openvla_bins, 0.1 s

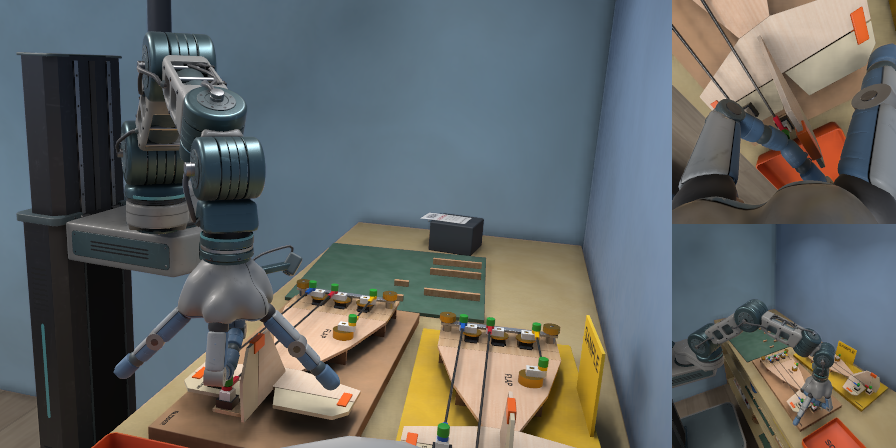R -130 192 790, -4 97 24, -4 23 -97, 0, tips 0 -8 127, 123 0 139, 0 8 127, -123 0 139. Base. Camera 1254, 4 -97 -24

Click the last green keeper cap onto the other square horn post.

128 130 128 128 128 128 0 128 127 128 127 128 130 128 129 128 129 128 129 128 128 128
